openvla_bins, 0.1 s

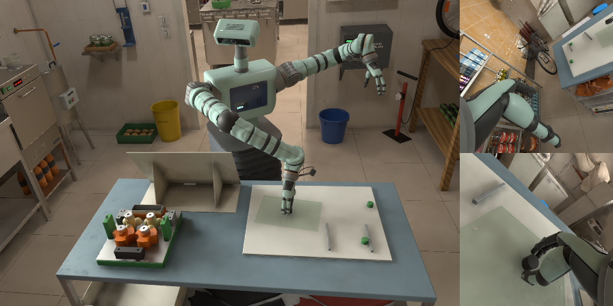R 231 217 1460, 8 84 53, -45 51 -73, 36, tips 13 15 104, 20 63 106, 6 64 105. L 622 -278 1623, 8 85 52, -36 -46 81, 81, tips 13 10 103, 18 -89 104, 3 -89 105. Base. Camera 1003, -9 -85 -53

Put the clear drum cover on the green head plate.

128 128 128 128 128 128 113 128 128 128 128 128 128 128 128 128 128 128 128 128 128 128 255 128 128 128 128 128 128 128 128 128 128 128 128
